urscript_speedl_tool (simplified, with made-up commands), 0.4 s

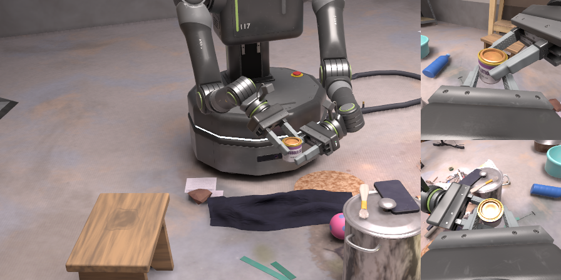R 169 754 1433, 60 56 -57, -69 0 -72, 50. L 170 784 1432, -84 26 -48, -49 0 87, 50. Camera 1121, -3 45 89, 100 7 0

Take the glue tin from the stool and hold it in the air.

right: speedl(in_tool([0.000, 0.000, 0.000, 0.00, 0.00, 0.00]), a=5)
right: rq_move(162)
left: speedl(in_tool([-0.001, -0.002, 0.001, 0.00, 0.00, 0.00]), a=5)
left: rq_move(164)
